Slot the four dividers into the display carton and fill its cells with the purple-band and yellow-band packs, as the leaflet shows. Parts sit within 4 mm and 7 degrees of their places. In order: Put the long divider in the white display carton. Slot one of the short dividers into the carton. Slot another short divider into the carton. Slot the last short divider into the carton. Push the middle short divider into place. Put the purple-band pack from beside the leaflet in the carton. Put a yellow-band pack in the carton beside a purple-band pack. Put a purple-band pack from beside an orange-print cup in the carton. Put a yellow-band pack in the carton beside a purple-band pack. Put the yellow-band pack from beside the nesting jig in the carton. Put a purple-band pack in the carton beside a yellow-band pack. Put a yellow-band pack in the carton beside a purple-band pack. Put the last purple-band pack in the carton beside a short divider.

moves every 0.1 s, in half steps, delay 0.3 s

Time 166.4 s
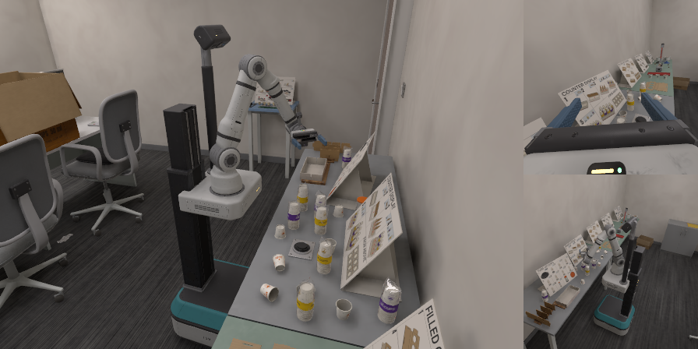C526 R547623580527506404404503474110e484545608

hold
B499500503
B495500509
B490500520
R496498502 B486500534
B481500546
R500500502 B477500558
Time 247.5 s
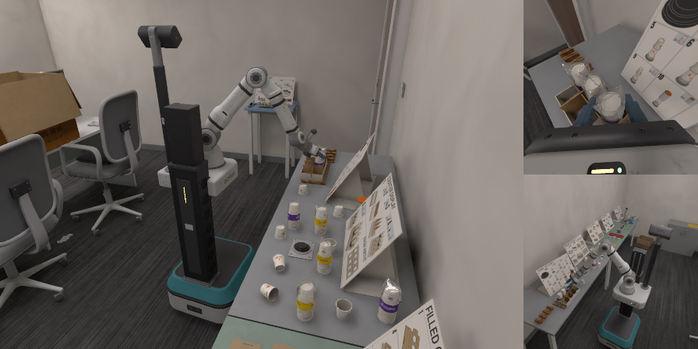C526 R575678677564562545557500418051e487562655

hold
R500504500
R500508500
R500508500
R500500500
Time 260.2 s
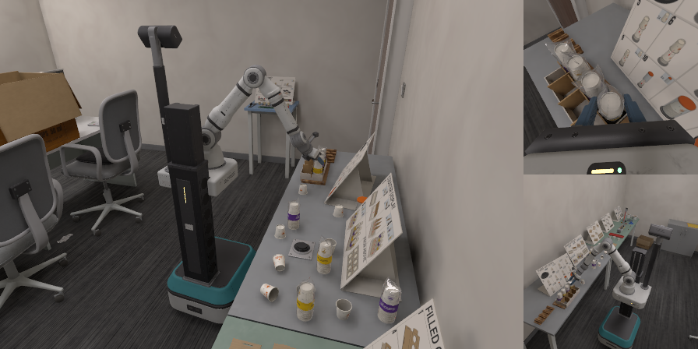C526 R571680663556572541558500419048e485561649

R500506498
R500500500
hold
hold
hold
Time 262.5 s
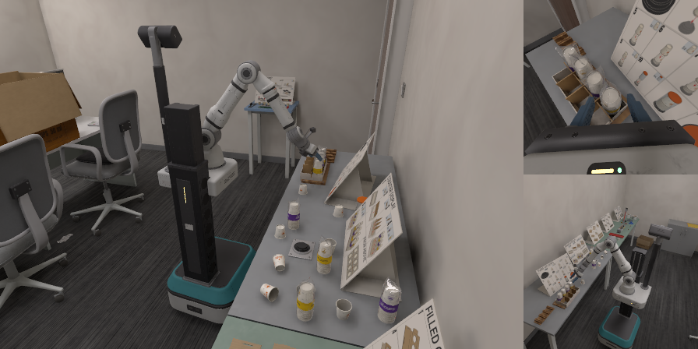C526 R566670659557572540558500419063e478555648

R490490420500516500500
R488500414500518500500
R488504410500520498500
R488504408500520498500
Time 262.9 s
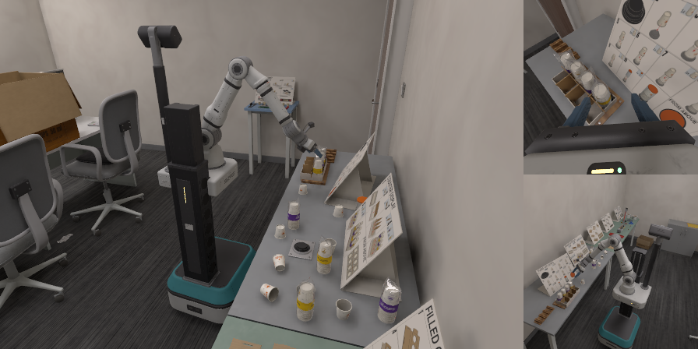C526 R562662644561571535550501413075e468550644

R488504408500520500500
R488504410500520500500
R486504410500520498500
R486504408500518498500
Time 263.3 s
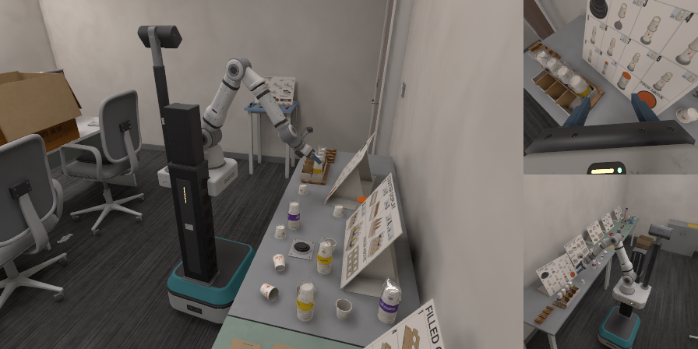C526 R560662627565571527538501408075e467550639

R486504408500518498500
R488504410500520498500
R488504410498520500500
R486504410498520500500
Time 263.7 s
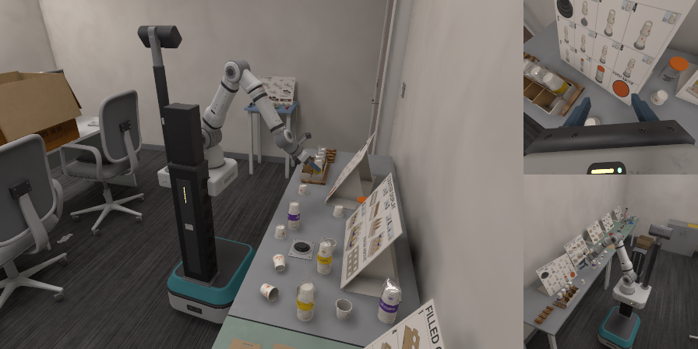C526 R557663607569570518525501403075e466552632

R486504408500520498500
R486504408500520498500
R486502408500520498500
R484504410500518500500
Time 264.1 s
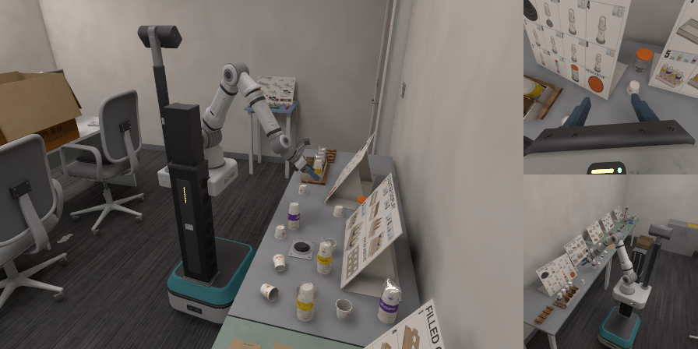C526 R554664587572569508510500401075e465554625

R484504410498518500500
R486504410498520498500
R486502410500520498500
R486502408500520498500
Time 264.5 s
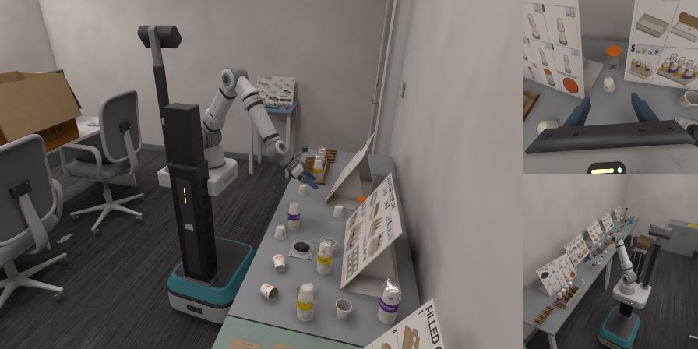C526 R550665565573569496494500400075e463558615

R484504408498520498500
R484504410498520500500
R484502408500520500500
R484504408500520498500
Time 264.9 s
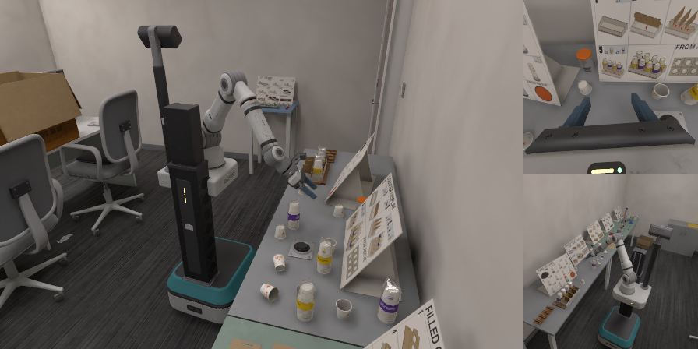C526 R547666545572567485480500402075e463563608

R484504410498520498500
R484502410498520498500
R486502410498518498500
R484504408498520500500
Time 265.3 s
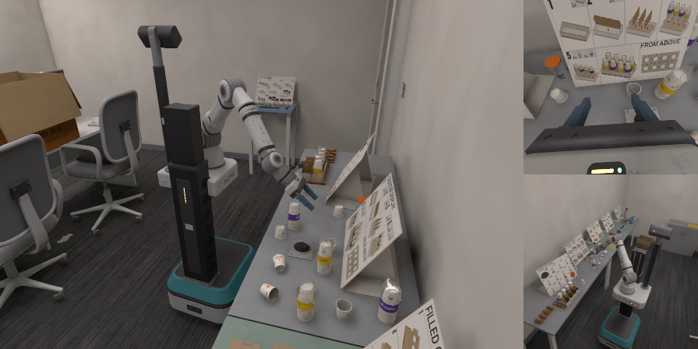C526 R543667525570567475465500406075e462569600

R484504408500520500500
R484502412500520498500
R484502416498518498500
R486502428498516500500
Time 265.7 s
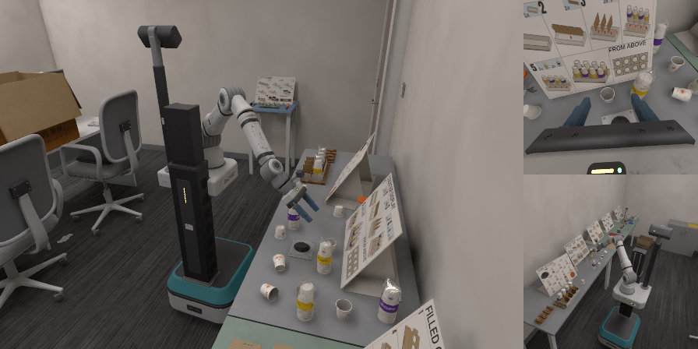C526 R540668508566566466454500411075e462574594

R491502448498512500500
R495500466498508498500
R498498484
R498498496
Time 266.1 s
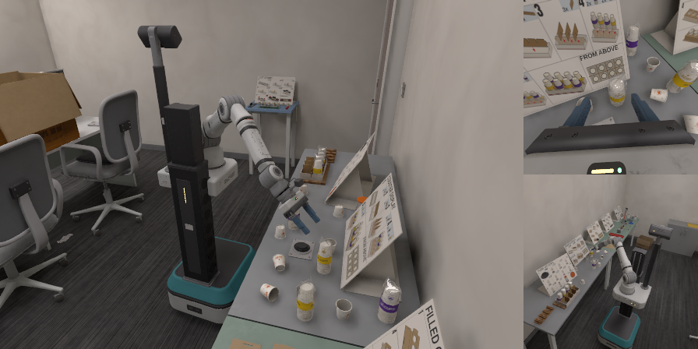C526 R537669490562566457443500418075e462584586

hold
hold
R508508496
R520518490
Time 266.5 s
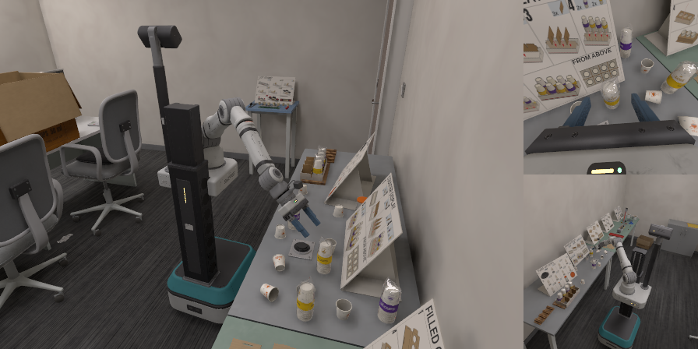C526 R536669487562565455441500419075e462585585

R534534479500500502500
R541542473
R539542475
R532534479500500500483
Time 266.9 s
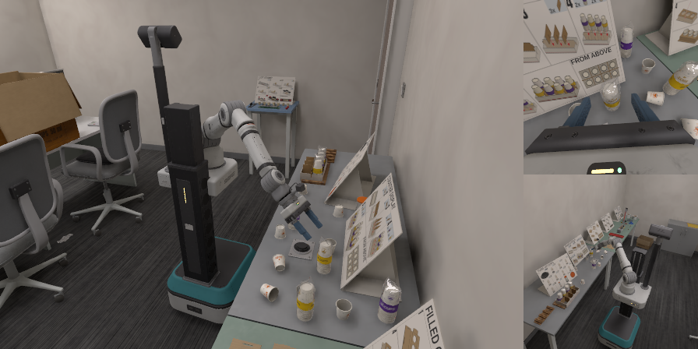C526 R540673485561565455441500419075e465590583

R522522486
R512512492
R506504496
hold
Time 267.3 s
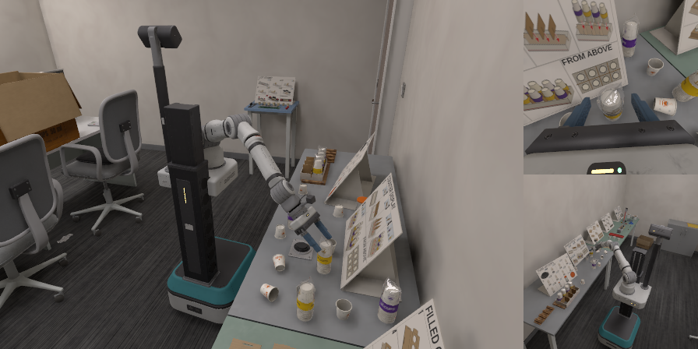C526 R547680481561566456442500419074e469600580

hold
R500498500500500500485
hold
hold
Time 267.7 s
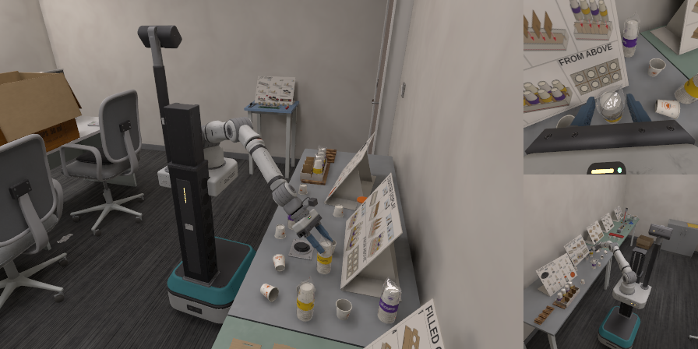C526 R548681480561566456441500419058e470604579

hold
hold
R500500502500500500490
hold
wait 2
